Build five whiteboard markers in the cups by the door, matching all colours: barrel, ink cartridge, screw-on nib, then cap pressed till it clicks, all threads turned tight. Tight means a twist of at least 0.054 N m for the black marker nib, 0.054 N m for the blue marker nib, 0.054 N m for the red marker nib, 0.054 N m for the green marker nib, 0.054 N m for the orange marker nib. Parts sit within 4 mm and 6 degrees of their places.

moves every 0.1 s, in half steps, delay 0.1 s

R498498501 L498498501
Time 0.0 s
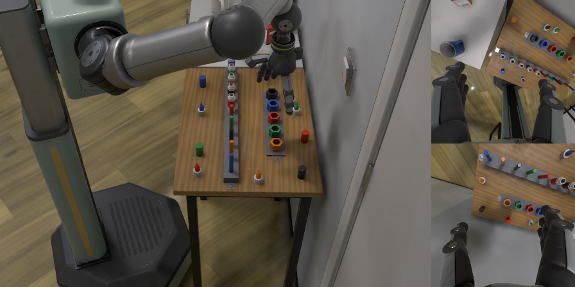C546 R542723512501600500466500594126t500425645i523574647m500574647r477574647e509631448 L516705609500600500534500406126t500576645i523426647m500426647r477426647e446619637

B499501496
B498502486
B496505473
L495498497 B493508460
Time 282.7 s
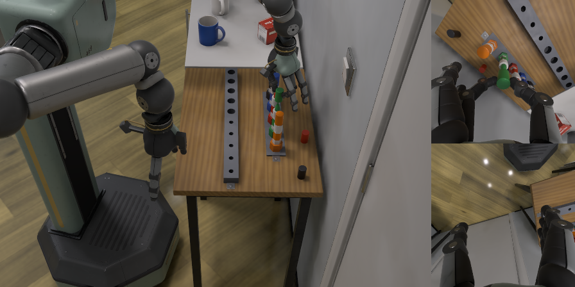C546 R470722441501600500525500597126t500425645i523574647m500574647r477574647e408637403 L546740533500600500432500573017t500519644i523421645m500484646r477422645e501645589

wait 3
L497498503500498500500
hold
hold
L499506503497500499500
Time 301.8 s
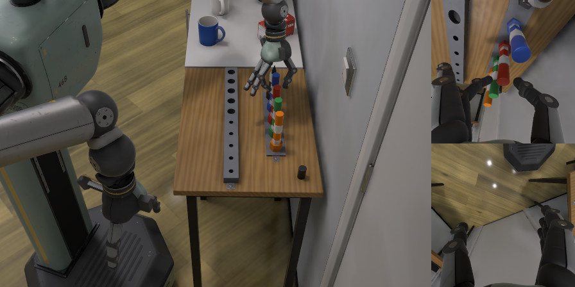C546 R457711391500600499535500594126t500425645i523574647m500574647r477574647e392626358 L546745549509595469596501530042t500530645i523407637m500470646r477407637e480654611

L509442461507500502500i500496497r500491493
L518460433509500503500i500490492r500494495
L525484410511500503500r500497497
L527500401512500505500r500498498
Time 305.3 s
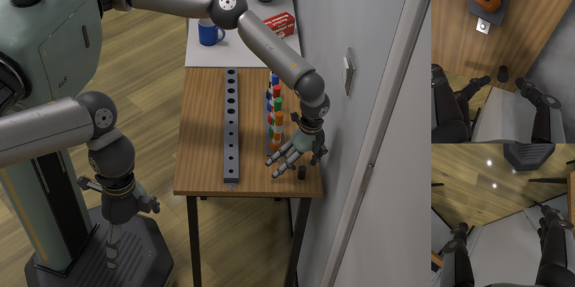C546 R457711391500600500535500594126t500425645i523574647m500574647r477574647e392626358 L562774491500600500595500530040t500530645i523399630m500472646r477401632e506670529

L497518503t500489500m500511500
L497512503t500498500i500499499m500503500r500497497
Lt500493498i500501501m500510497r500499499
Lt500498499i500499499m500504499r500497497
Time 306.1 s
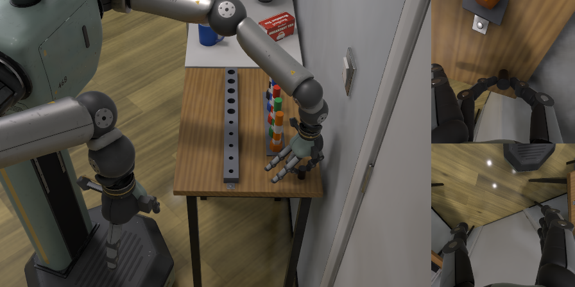C546 R457711391500600500535500594126t500425645i523574647m500574647r477574647e392626358 L562778491500600500595500530018t500519644i523400632m500483646r477403634e505673528

L497496503i500506505m500521491r500506504
L497478503t500486495i500506504r500505504
L497456505
L495434512i500503502r500505503
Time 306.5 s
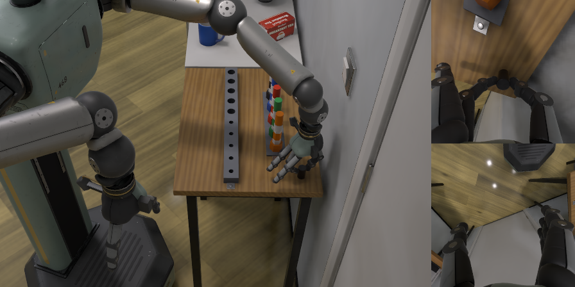C546 R457712391500600500535500594126t500425645i523574647m500574647r477574647e392626358 L562775491500600500595500530017t500519644i523409639m500484646r477410639e506669530

L492420521i500504503r500503502
L491410537i500505503
L489410550500502500500i500502501r500502501e502432558
L486420566
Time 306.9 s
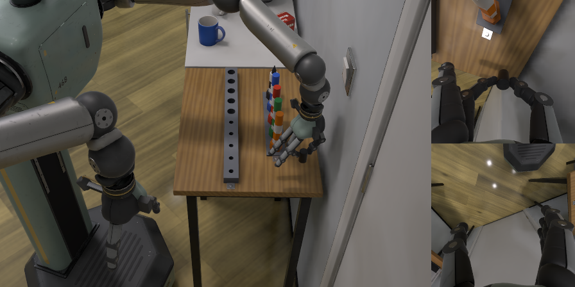C546 R457711391500600500535500594126t500425645i523574647m500574647r477574647e392626358 L561758496500600500596500530017t500519644i523414642m500483646r477413641e508655543

L483426577i500501500r500501500
L482440586i500503501r500502501
L482452592
L480460599501502502500i500504502r500504502
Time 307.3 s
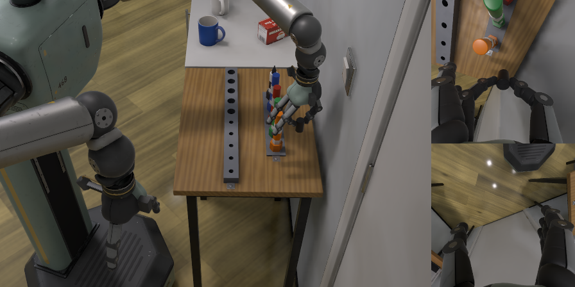C546 R457711391500600500535500594126t500425645i523574647m500574647r477574647e392626358 L558744513500600500596500529017t500519644i523416642m500483646r477415642e505646563

L478466602i500505502r500503501
L478474602
L478480602i500504502r500502501
L478484602r500504501e466492570
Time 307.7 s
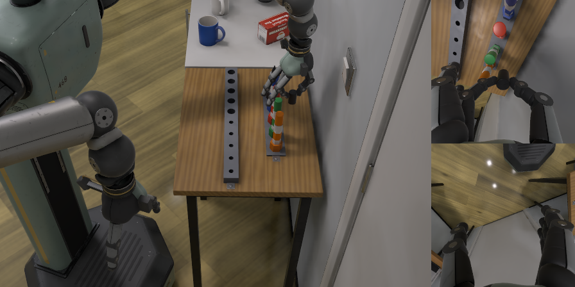C546 R457711391500600500535500594126t500425645i523574647m500574647r477574647e392626358 L554737535500600500596500528017t500519644i523421644m500483646r477419644e498643582

L479486604500502500500e463492567
L478490602
L478494602
L479500604
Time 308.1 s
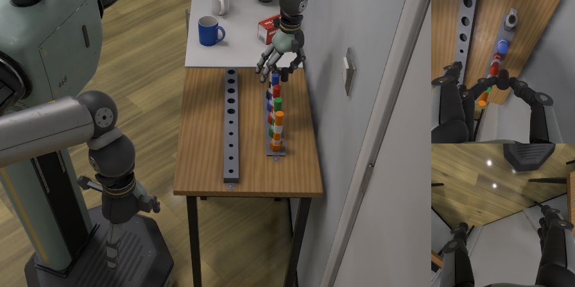C546 R457711391500600500535500594126t500425645i523574647m500574647r477574647e392626358 L550735557500600500596500527017t500519644i523422645m500483646r477423645e489643598

L480506599
L483514577
L489522552
L493520525500502500500
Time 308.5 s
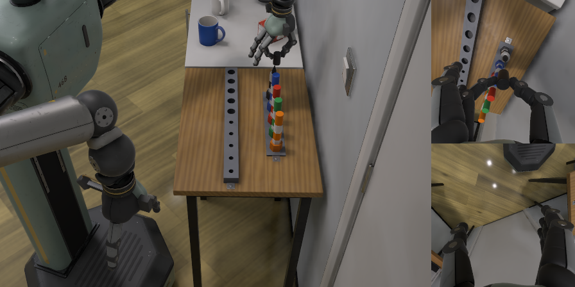C546 R457711391500600499535500594126t500425645i523574647m500574647r477574647e392626358 L547737575500600500596500527017t500519644i523422645m500483646r477423645e483646606

L497514509
L498506501502500499500
hold
hold
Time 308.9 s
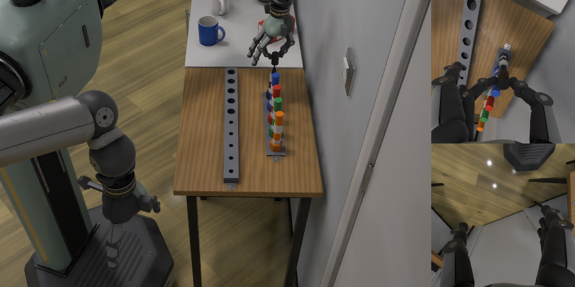C546 R457711391500600499535500594126t500425645i523574647m500574647r477574647e392626358 L546740579500600500596500526017t500519644i523422645m500483646r477423645e482648608

hold
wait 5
L497496497
hold
hold
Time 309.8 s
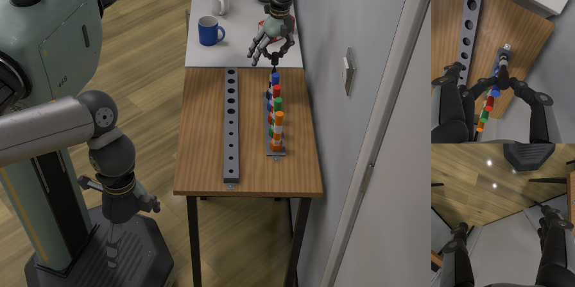C546 R457711391500600499535500594126t500425645i523574647m500574647r477574647e392626358 L546740579500600500596500527017t500519644i523422645m500483646r477423645e482648608

hold
L500506500499500503500
L500514500
L500524500499500503500
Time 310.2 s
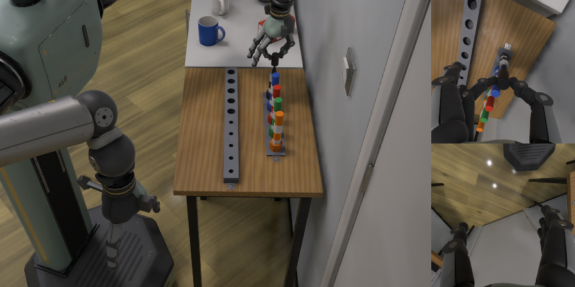C546 R457711391500600499535500594126t500425645i523574647m500574647r477574647e392626358 L546742579499600500596501527017t500519644i523422645m500483646r477423645e483648607

L499530498501500502500
L497530499
L496526501
L498520501
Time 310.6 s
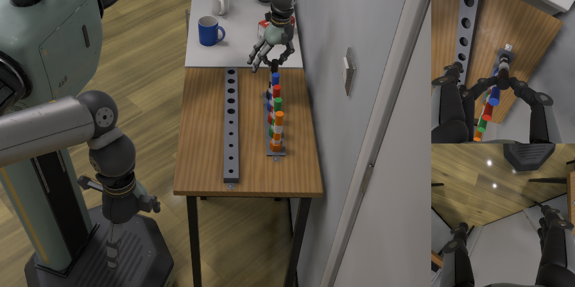C546 R457711391500600499535500594126t500425645i523574647m500574647r477574647e392626358 L547749578498600500596502527017t500519644i523422645m500483646r477423645e485650606

L497514499
L497506499
hold
hold
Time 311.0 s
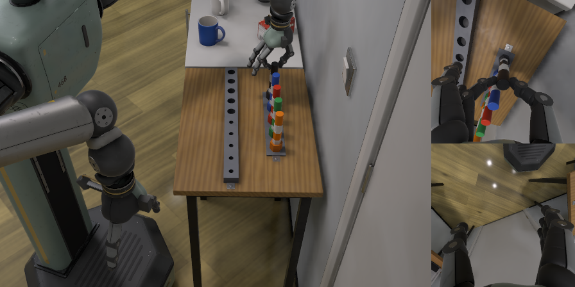C546 R457711391500600499535500594126t500425645i523574647m500574647r477574647e392626358 L547750578498600500596502527017t500518644i523422645m500483646r477423645e485651605

hold
Lt500493498m500511496
L498502501t500501500m500501500
L498500501m500499500
Lt500501500
L496498501t500501500m500499500
L496496501t500501500i500498499m500499500r500498499
L497494499t500505500i500497499m500496500r500497499
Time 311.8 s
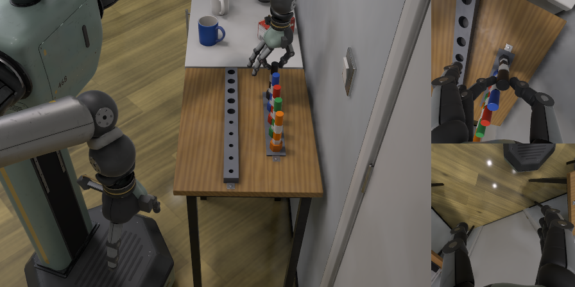C546 R457711391500600499535500594126t500425645i523574647m500574647r477574647e392626358 L546750579498600500596502527022t500520644i523422645m500481646r477423645e485651606

L497492499t500505500m500496500
L497480499t500503500i500494497r500494497
L498468501t500502500i500488493r500488493
L498462501i500487492m500499500r500486492
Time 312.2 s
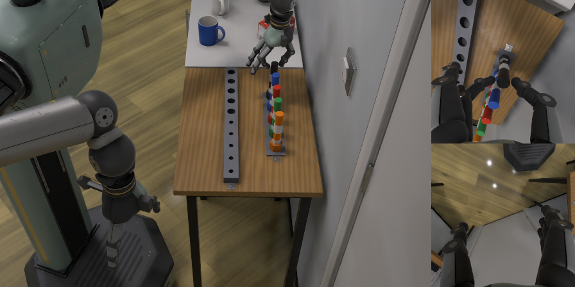C546 R457711391500600499535500594126t500425645i523574647m500574647r477574647e392626358 L547747578498600500596502527029t500524644i523418644m500477646r477418643e484650606

L497466499i500487491r500484490
L497478499i500489492r500488492
Li500491493m500499500r500492494
Li500493495r500495496
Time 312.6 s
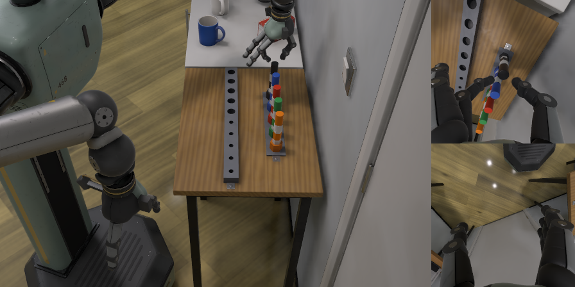C546 R457711391500600499535500594126t500425645i523574647m500574647r477574647e392626358 L546742578498600500596502527030t500525644i523402633m500477646r477401632e483649606

hold
Lt500499500i500498498m500501500
L498496501t500496500m500504500
L498492501
L499492498499500498500t500496500m500504500
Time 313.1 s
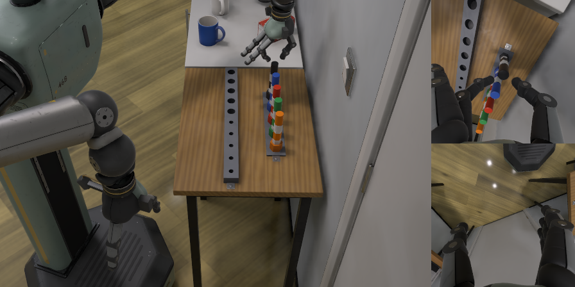C546 R457711391500600499535500594126t500425645i523574647m500574647r477574647e392626358 L547742579498600500596502527029t500524644i523399631m500477646r477397629e484649606

Lt500496500m500504500
Lt500496500m500504500
L500500500t500496500m500504500
L500502500501500497500t500496500m500504500
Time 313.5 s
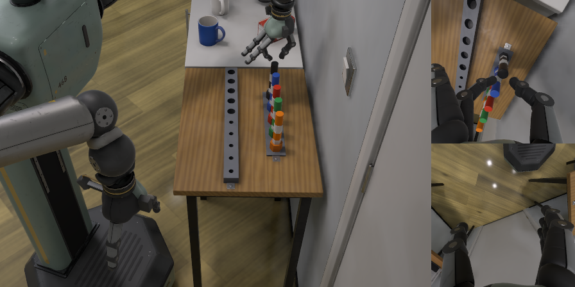C546 R457711391500600499535500594126t500425645i523574647m500574647r477574647e392626358 L547741578498600500596502527020t500520644i523400631m500482646r477397629e483648607

L497504499t500496500m500504500
L497504499t500496500m500504500
L498506501499500498500t500496500m500504500
L498512501t500496500m500504500
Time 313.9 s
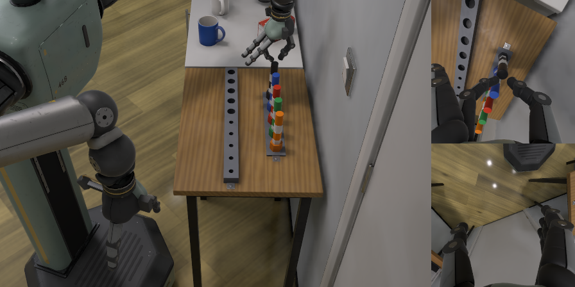C546 R457711391500600499535500594126t500425645i523574647m500574647r477574647e392626358 L547743578499600500596500527011t500515644i523400631m500487646r477397629e483649607

L497518499t500496500m500504500
L497530499t500496500m500504500
L498538501t500496501m500504501
L497536503t500501500m500501502
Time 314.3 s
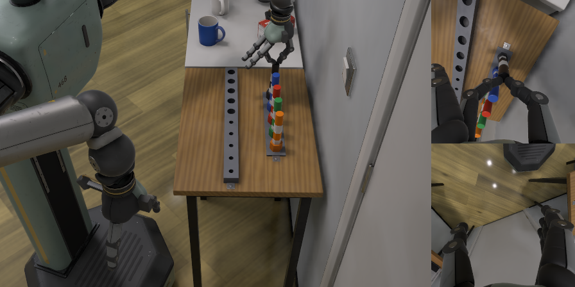C546 R457711391501600500535500594126t500425645i523574647m500574647r477574647e392626358 L547746578501600500596499527002t500512645i523400631m500493644r477397629e484650607

L497530505
L498506507
L498482507
L497480505m500501502e496486501
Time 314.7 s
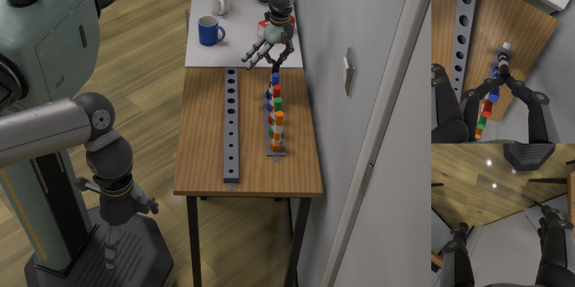C546 R457712391500600500535500594126t500425645i523574647m500574647r477574647e392626359 L547745578500600500596500527002t500514645i523400631m500494645r477397629e483650607

L494484502t500497499i500498498m500503499
Lt500491497i500501500m500512494r500503502
Lt500498500i500497498m500501500r500500499
L499496496t500497501r500499499
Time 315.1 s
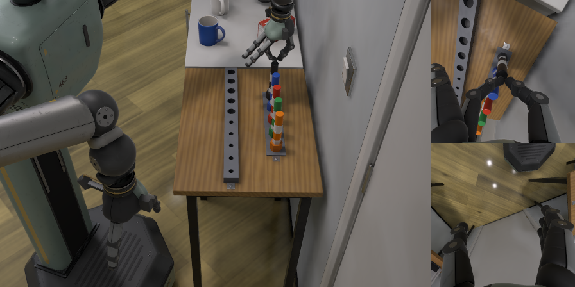C546 R457711391501600499535500594126t500425645i523574647m500574647r477574647e392626358 L547743578500600500596500527000t500511644i523402633m500497645r477399631e483649607

L500494473t500497501
L498492448t500496500
L495496434t500498499m500502499
L494504435t500496498i500501500m500506497r500504503
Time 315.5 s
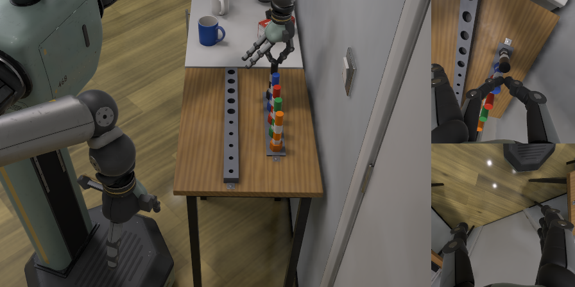C546 R457711391500600499535500594126t500425645i523574647m500574647r477574647e392626358 L547742571500600500596500527000t500510645i523399631m500495647r477397629e486648604

L495512458i500502502r500506505
L498518486i500503502m500506498r500506505
L498532501i500502501r500506505
L498540501t500497499i500501501r500506505
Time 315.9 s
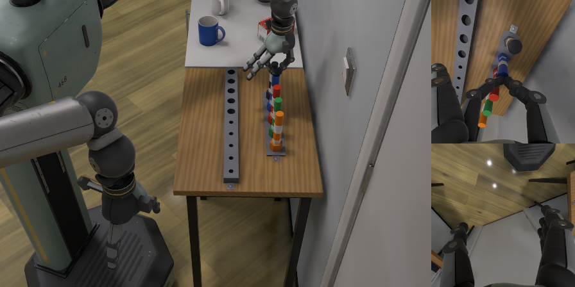C546 R457711391500600499535500594126t500425645i523574647m500574647r477574647e392626358 L547745563500600500596500527000t500510645i523403634m500496646r477402633e488649601

L495542504t500494498m500508497r500504503
L494536506
L496510508t500492497m500508498
L496484506t500491497m500509497r500501501
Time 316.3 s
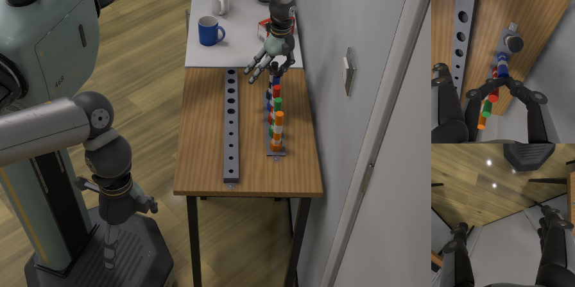C546 R456712390501600500535500594126t500425645i523574647m500574647r477574647e393626358 L547746563502600500596498527000t500511645i523404635m500497644r477407637e489649601

L498474482i500501500m500511496r500503502e508482485
L497474451t500491496i500502501m500512494
L495486432t500490496i500502501m500514494r500502501
L495502432t500489495i500506504m500515492r500502501
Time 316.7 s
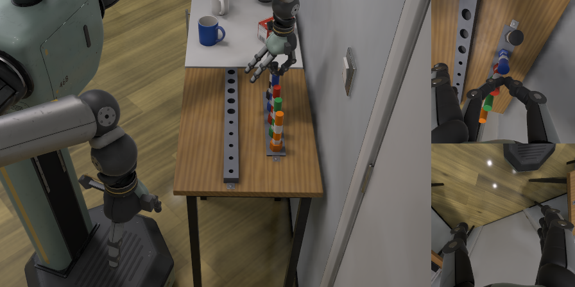C546 R457711391500600499535501594126t500425645i523574647m500574647r477574647e392626358 L547742556500600500596500527000t500510645i523406636m500497646r477410639e491646597

L498514456i500507504m500516492r500503502
L500520487t500488495i500507504m500517491r500505503
L499532503t500487494i500507504m500518490r500505503
L497540503t500492497i500507504m500511495r500507504
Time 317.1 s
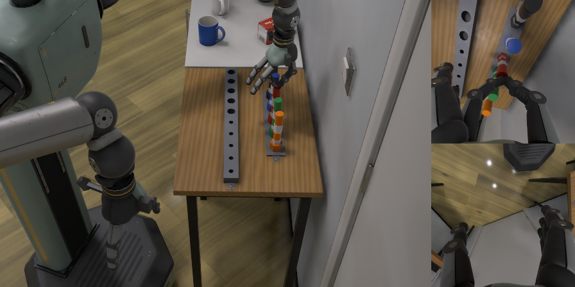C546 R457711391500600500535500594126t500425645i523574647m500574647r477574647e392626358 L547745548500600500596500527000t500510645i523413640m500498645r477413641e494647593

L495540504t500494498i500507504m500505499
L496534506t500489496i500503502m500513495r500502501
L498510507t500485493i500502501m500519490
L497484505i500502501r500501500
